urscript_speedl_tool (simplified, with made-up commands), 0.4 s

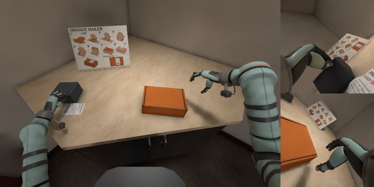R 273 360 374, -12 97 22, -48 -25 84, 63, tips 12 1 105, 17 77 105, 3 77 105. L -408 449 381, 7 50 86, -3 86 -50, 0, tips 13 -33 105, 17 -44 103, 3 -45 104. Base. Head 0 45. Camera 533, 0 75 67, 100 0 0

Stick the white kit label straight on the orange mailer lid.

right: speedl(in_tool([0.000, -0.001, 0.000, 0.00, 0.00, 0.00]), a=5)
right: rq_move(56)
right: set_thumb([0.000, 0.000, 0.000])
right: set_index([0.000, 0.000, 0.000])
right: set_middle([0.000, 0.000, 0.000])
left: speedl(in_tool([-0.004, -0.001, 0.003, 0.00, 0.00, 0.00]), a=5)
left: rq_move(255)
left: set_thumb([0.000, 0.000, 0.000])
left: set_index([0.000, 0.000, 0.000])
left: set_middle([0.000, 0.000, 0.000])
set_base([0.000, 0.000, 0.000])
set_head([0.00, 0.00])
